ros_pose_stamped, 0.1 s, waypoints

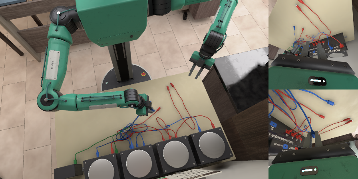R 534 88 147, 15 48 -87, -95 31 1, 11. L 431 352 259, 36 -36 -86, 72 69 1, 26. Base. Camera 801 -32 1098, -40 5 -91, 23 97 -4
right_pose: {position: {x: 0.5338, y: 0.0878, z: 0.1468}, orientation: {x: -0.567, y: 0.782, z: 0.154, w: 0.207}}
right_gripper: {position: 0.0114}
left_pose: {position: {x: 0.4305, y: 0.3522, z: 0.2588}, orientation: {x: 0.379, y: 0.887, z: -0.101, w: 0.244}}
left_gripper: {position: 0.0264}
base: {forward: 0.0000, left: 0.0000, turn_left: 0.000}

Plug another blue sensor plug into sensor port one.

right_pose: {position: {x: 0.5536, y: 0.0794, z: 0.1628}, orientation: {x: -0.471, y: 0.843, z: 0.128, w: 0.223}}
right_gripper: {position: 0.0003}
left_pose: {position: {x: 0.4306, y: 0.3523, z: 0.2587}, orientation: {x: 0.376, y: 0.888, z: -0.102, w: 0.244}}
base: {forward: 0.0005, left: -0.0004, turn_left: 0.000}
